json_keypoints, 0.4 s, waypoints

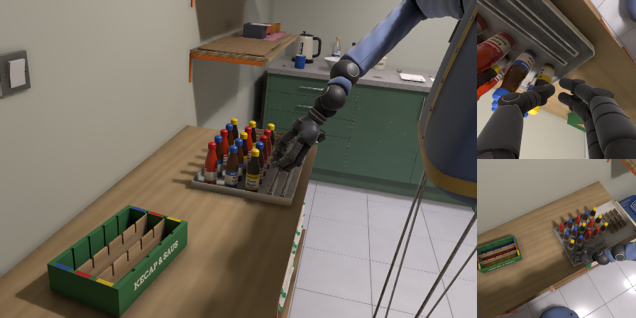R 526 -358 129, 51 21 -83, -59 79 -16, 5, tips 0 -14 175, 15 14 177, -15 14 177. Base. Camera 288 879 663, 26 -88 -39, -95 -31 7
{"arm": {"points": [464.1, -383.0, 229.2, 533.1, -367.9, 131.3, 518.2, -347.9, 127.2], "thumb": [0.0, -14.0, 175.4], "index": [15.2, 13.8, 177.4], "middle": [-15.2, 14.0, 177.2]}, "base": [0.0, 0.0, 0.000]}

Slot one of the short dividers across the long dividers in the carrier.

{"arm": {"points": [447.2, -528.1, 208.4, 532.8, -520.3, 123.4, 522.4, -494.2, 120.1], "thumb": [0.0, -16.5, 176.1], "index": [15.2, 14.4, 178.2], "middle": [-15.2, 14.6, 178.0]}}
